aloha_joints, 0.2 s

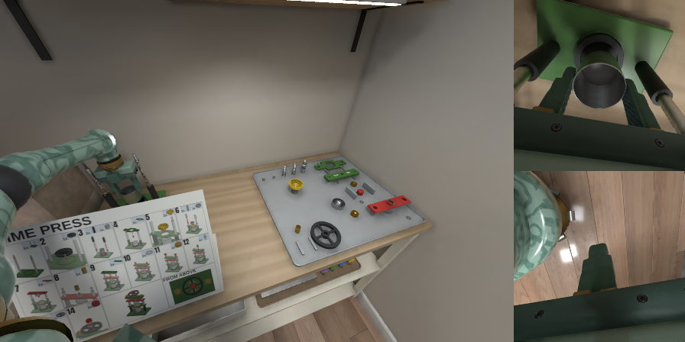R joints -7 13 -26 42 -2 -19 -3, 151 -289 466, 19 -5 -98, 66 -73 17, 0. L joints 78 71 -85 49 122 -93 -137, 423 663 938, -1 -1 -100, 62 -79 0, 57. Torso joints 367. Base. Head 20 38. Camera 137 30 1416, 74 27 -61, 34 -94 0
[1.354, 1.243, -1.485, 0.852, 2.124, -1.623, -2.395, 0.52, -0.124, 0.230, -0.455, 0.738, -0.033, -0.333, -0.046, 0.00, 0.367, 0.000, 0.000, 0.000, 0.348, 0.662]

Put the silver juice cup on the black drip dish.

[1.343, 1.235, -1.484, 0.840, 2.123, -1.611, -2.406, 0.49, -0.124, 0.230, -0.455, 0.737, -0.033, -0.333, -0.046, 0.00, 0.367, 0.000, 0.000, 0.000, 0.348, 0.662]
